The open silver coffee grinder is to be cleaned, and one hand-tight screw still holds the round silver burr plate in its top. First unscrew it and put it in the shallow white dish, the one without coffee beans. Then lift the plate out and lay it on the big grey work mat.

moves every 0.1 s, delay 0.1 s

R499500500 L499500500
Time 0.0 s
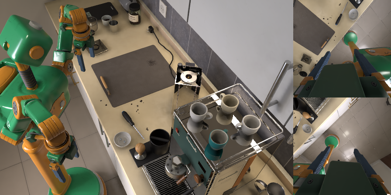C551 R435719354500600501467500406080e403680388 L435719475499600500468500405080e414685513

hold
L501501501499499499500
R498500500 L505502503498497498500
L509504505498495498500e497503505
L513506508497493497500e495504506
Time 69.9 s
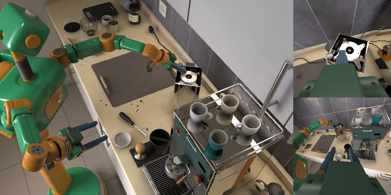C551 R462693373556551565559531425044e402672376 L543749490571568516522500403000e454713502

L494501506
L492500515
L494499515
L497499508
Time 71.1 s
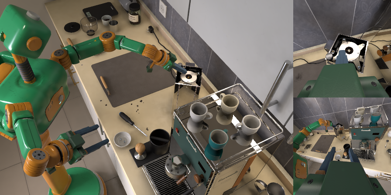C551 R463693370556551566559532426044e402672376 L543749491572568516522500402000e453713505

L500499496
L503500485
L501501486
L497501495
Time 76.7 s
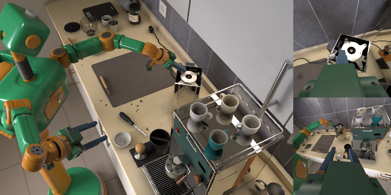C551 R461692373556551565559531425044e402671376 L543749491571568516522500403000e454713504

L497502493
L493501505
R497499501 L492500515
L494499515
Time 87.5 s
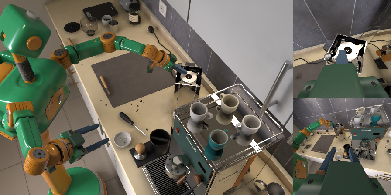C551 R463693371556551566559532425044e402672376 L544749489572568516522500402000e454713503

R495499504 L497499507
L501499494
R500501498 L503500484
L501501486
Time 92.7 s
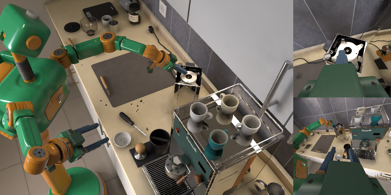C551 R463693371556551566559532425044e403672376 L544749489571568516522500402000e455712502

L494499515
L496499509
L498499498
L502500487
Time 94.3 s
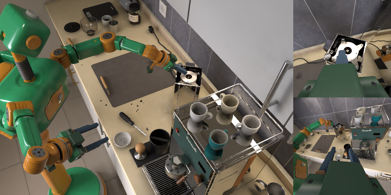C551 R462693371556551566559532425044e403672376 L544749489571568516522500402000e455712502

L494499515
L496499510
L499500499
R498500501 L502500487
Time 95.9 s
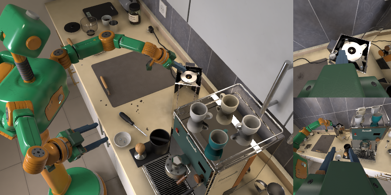C551 R462693372556551566559531426044e402672376 L543748492571568516522500403000e453712505

L501501486
L497501494
L493501506
L492500515
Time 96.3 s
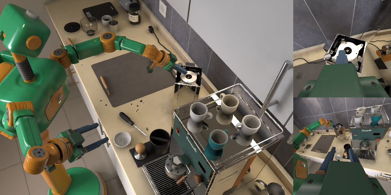C551 R463693371556551566559532425044e403672376 L544749489571568516522500402000e455712502

L494499515
L497499508
R497499504 L500499497
L502500486
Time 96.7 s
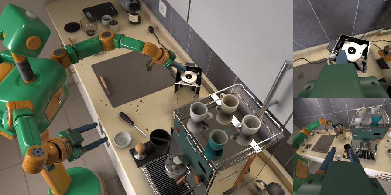C551 R462693372556551566559531426044e402672376 L543748492571568516522500403000e453712505

L501502487
R500502497 L497501494
L493501506
L492500515
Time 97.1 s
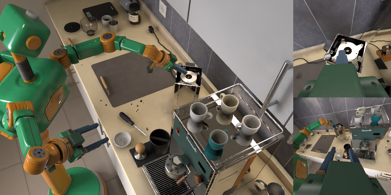C551 R463693372556551566559532426044e403672376 L544749489571568516522500402000e455712502

L494499515
R495498504 L496499509
R496499504e499501495 L499499498
L502500487
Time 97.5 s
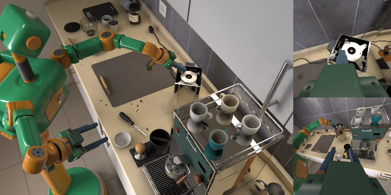C551 R462693372556551566559531426044e402672376 L543748492571568516522500403000e453712505

L501501486
R501501496 L497501494
L494501506
L493500515
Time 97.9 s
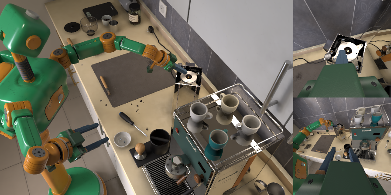C551 R463693371556551566559532425044e402672375 L544749489571568516522500402000e455712502

L494499515
R495499505 L496499508
L500499496
L503500485
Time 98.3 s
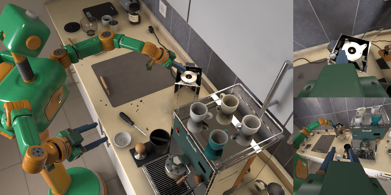C551 R461693372556551566559531426044e401671376 L543748492571568516522500403000e453712505

R501502497 L501501486
L497501495
L493500507
L492500515
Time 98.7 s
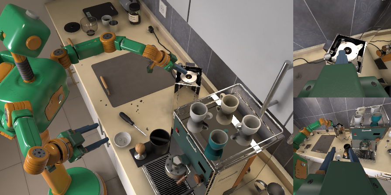C551 R463693371556551566559532426044e402672376 L544749489571568516522500402000e455712502

L494499515
R495499504 L496499508
L500499495
L503501485
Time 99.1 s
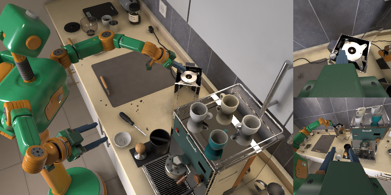C551 R461693372556551566559531426044e401671376 L543748492571568516522500403000e453712505

R501502497 L501502487
R501501497 L497501495
L493501507
L492499515
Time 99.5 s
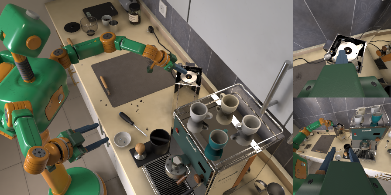C551 R463693372556551566559532425044e402672376 L544749489571568516522500402000e455712502

L494499515
L496499509
R496499506 L499499499
R498501501 L502500487
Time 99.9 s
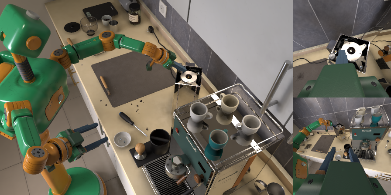C551 R462693372556551566559531426044e401671376 L543748492571568516522500403000e453712505

R501502496 L501502486
L498502492
L496501497
hold
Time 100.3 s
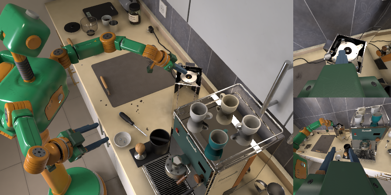C551 R463693372556551566559532426044e402672375 L544749489571568517522500403000e455712502

hold
hold
L494500508
L492499515
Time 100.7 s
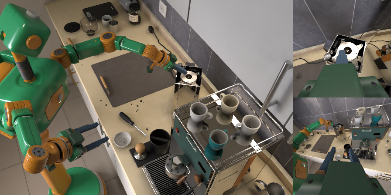C551 R462693372556551565559532425044e402672376 L544749489572568516522500402000e455712502

L494499515
L496499508
R496499505 L499499497
R498501500 L502500486
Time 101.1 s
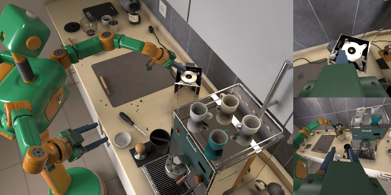C551 R462693372556551566559531426044e402671376 L543748492571568516522500403000e453712505

L501501487
L497501493
R499500498 L494501505
L492500515
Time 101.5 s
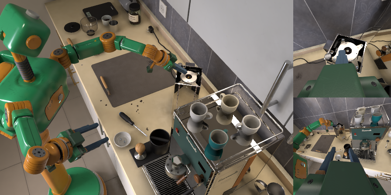C551 R463693371556551566559532425044e402672375 L544749489571568516522500402000e455712502

L494499515
L496499510
R496499506 L499499499
R498501501 L502500487
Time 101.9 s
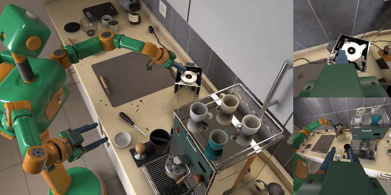C551 R462693372556551566559531426044e401671376 L543748492571568516522500403000e453712505

L501501486
R501502495 L497502493
L494501505
L492500515
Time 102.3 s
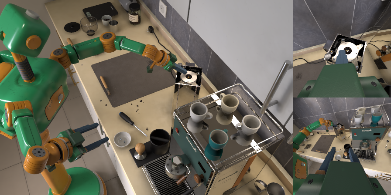C551 R463693372556551566559532425044e402672376 L544749489572568516522500402000e455712502

L494499515
R495498505 L497499508
L500499496
L502500485
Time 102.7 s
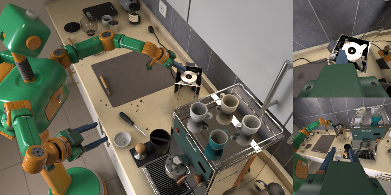C551 R462692372556551566559531426044e401671376 L543748492571568516522500403000e453712505

L500501487
R501502496 L497501495
L494501507
L492500515
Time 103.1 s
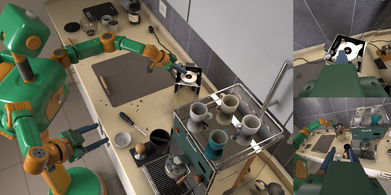C551 R463693371556551566559532426044e402672376 L544749489571568516522500402000e455712502

L494500515
L497499508
R496499503 L500499495
L502500485
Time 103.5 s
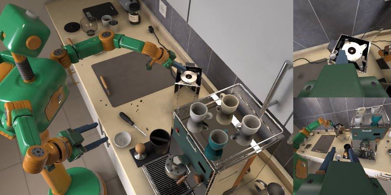C551 R462693372556551566559531426044e402671376 L543748492571568516522500403000e453712505

R500502497 L500501487
L497501494
L494501506
L492500515
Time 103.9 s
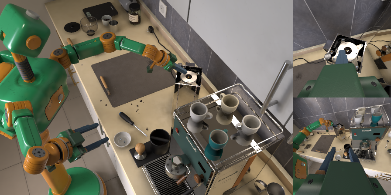C551 R462693372556551566559532425044e402672376 L544749489571568516522500402000e455712502

L494499515
L496499508
L499499498
R499501500 L502500486
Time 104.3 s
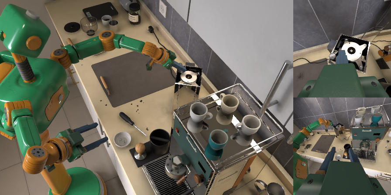C551 R462693372556551566559531426044e402671376 L543748492571568516522500403000e453712505

L501502486
L497502494
R498500498 L494501506
L493500515
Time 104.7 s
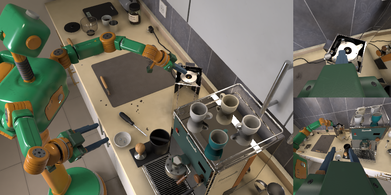C551 R463693371556551566559532426044e402672376 L544749489571568516522500402000e455712502

L494499515
L496499509
L499499499
L502500488
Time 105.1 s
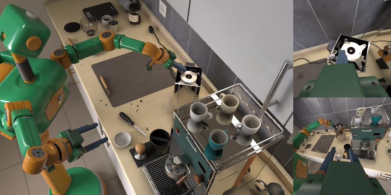C551 R462693372556551566559531426044e402671376 L543748492571568516522500403000e453712505

L500501486
L497501492
hold
hold
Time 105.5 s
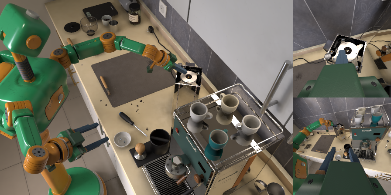C551 R462693372556551566559532425044e402672376 L544748489571568517522500403000e455712502

hold
hold
L499499501
L501499504500500500515
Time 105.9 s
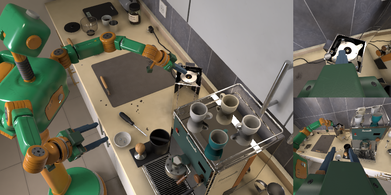C551 R462693372556551565559531425044e402672376 L544749489571568516522500402000e455712502

L501500505
L499501504
hold
L497500501
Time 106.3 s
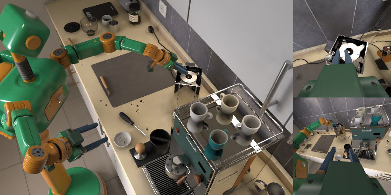C551 R462693372556551566559532425044e402672376 L544749490571568516522500402015e455713502

L495500499
L494501499
L494501499
L494500498
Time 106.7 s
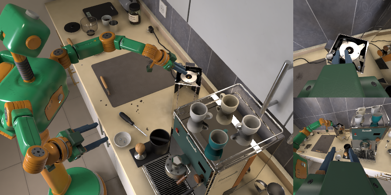C551 R462693372556551566559532425044e402672376 L543749490571568516522500402015e454713503

L495500499
hold
hold
L498500499500500500485
hold
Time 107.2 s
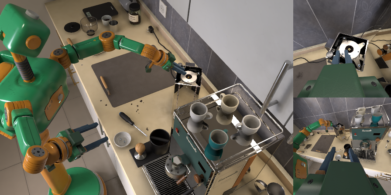C551 R462693372556551566559532425044e402672376 L542749490571568516522500402015e454713504

hold
hold
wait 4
L498498500
L498496500
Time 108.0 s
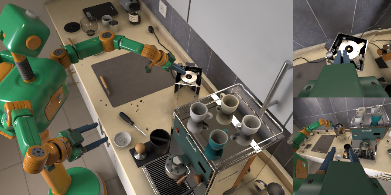C551 R462693372556551566559532425044e402672376 L542750490571568516522500402006e454713504

L498494500
L497499500
hold
hold
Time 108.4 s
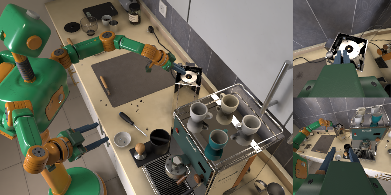C551 R462693372556551566559532425044e402672376 L542750490571568516522500402006e454713504

hold
hold
hold
L498499500500500500510
L498499499500500500509
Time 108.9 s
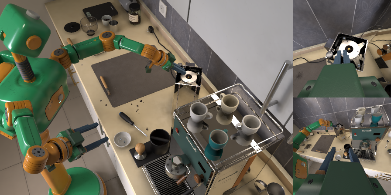C551 R462693372556551566559532425044e402672376 L542750490571568516522500402006e453713504

hold
L500500500
L504498501
L507497501500500500484
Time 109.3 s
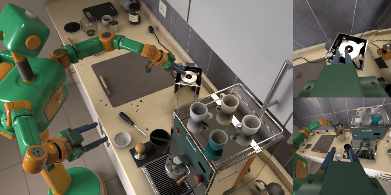C551 R462693372556551566559531425044e402672376 L542749490571568516522500402015e454713504

L504497500
L500499498
L499499496
L498499496
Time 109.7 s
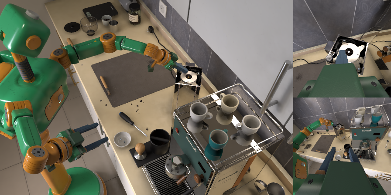C551 R462693372556551565559532425044e402672376 L545749490571568516522500402000e455712501

hold
L496499499
L495500499
L494500499
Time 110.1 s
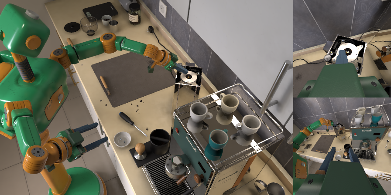C551 R462693372556551566559532425044e402672376 L545749489571568516522500402000e455712501

hold
hold
hold
L495499508
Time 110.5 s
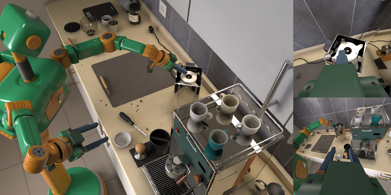C551 R462693372556551566559532425044e402672376 L544749489571568516522500402000e455712502

L493499515
L494499514
R496499504 L497499506
L501499494
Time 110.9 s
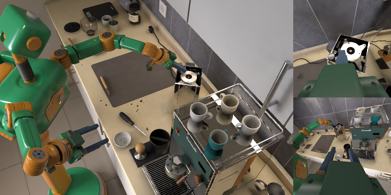C551 R462693371556551566559532426044e402671376 L543749492571568516522500402000e453713505

L503500485
L501501486
R500501497 L497501495
L493500508
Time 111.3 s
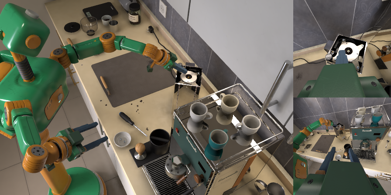C551 R462693372556551565559532425044e402672376 L544749489571568516522500402000e455712501

L492499516
L494499514
L498499505
L502499493
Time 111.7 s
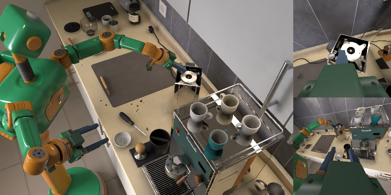C551 R462693372556551566559532426044e402671376 L543749492571568516522500402000e453713505

L503500484
L500501487
L496500496
L493499509
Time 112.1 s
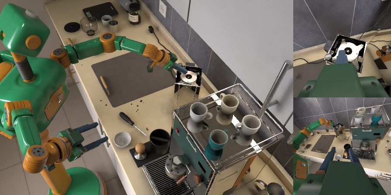C551 R462693372556551566559532425044e402672376 L544749488571568516522500402000e455712501

L492499516
L494499513
L498499504
L503499492
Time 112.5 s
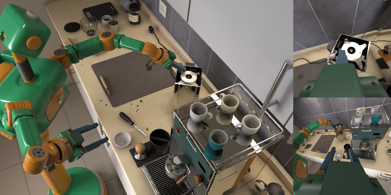C551 R462693372556551566559531425044e402671376 L543748492571568516522500402000e453713505

L504500483
L500500487
L496500497
L493500509
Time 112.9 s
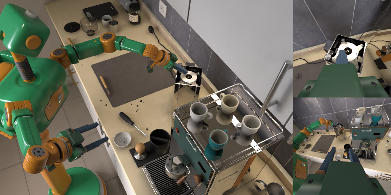C551 R462693372556551566559532425044e402672376 L544749488571568516522500402000e455712501

L492499516
L495500513
R497500502 L499499504
L502499492
